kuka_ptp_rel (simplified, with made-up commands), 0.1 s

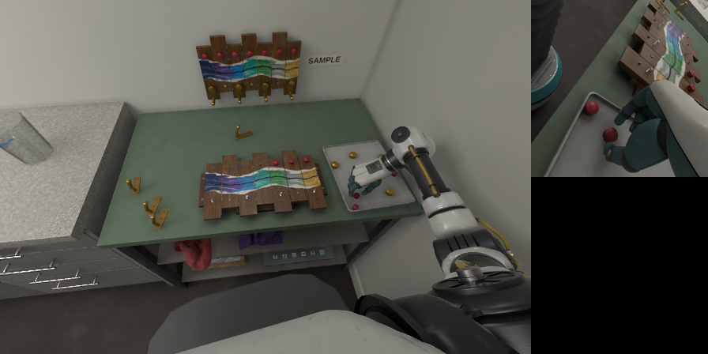R joints 13 44 79 80 -94 -87, 388 -419 27, 0 0 -100, 13 99 0, 15, tips 15 25 125, 15 67 126, 7 43 74, -10 40 66, -21 39 59. Torso joints 441. Base. Head -14 54. Camera 63 -23 685, 57 -14 -81, -24 -97 0

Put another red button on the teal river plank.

PTP_REL {A1 0.20, A2 -0.28, A3 -0.39, A4 -0.32, A5 -0.03, A6 -0.26}
GRIP(8.0)
SET_thumb({thumb_x 0.0, thumb_y 1.5, thumb_z 0.0})
SET_index({index_x 0.0, index_y -1.8, index_z 0.0})
